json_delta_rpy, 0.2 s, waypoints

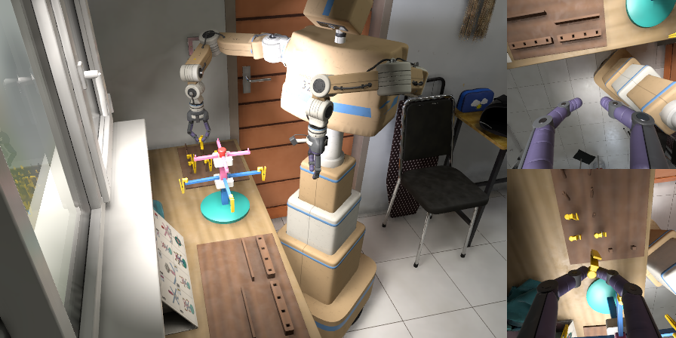R 264 -506 213, -1 1 -100, -68 73 1, 6, tips 0 -11 145, 0 11 146. L 356 119 350, 0 0 -100, -72 -70 0, 27, tips 0 22 146, 0 -22 147. Base. Camera 1419 688 1177, -65 -51 -57, -61 79 -1

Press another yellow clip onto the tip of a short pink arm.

{"right": {"position": {"x": 32.9, "y": 28.2, "z": 22.2}, "rotation": {"roll": -0.2, "pitch": 0.7, "yaw": 23.5}, "grip": 0.00, "thumb": {"thumb_x": 0.0, "thumb_y": 31.6, "thumb_z": -19.5}, "index": {"index_x": 0.0, "index_y": -42.8, "index_z": -31.5}}, "left": {"position": {"x": -0.2, "y": 0.1, "z": -0.1}, "rotation": {"roll": -0.1, "pitch": 0.0, "yaw": 0.0}, "thumb": {"thumb_x": 0.0, "thumb_y": 0.4, "thumb_z": -0.3}, "index": {"index_x": 0.0, "index_y": 0.1, "index_z": 0.1}}}
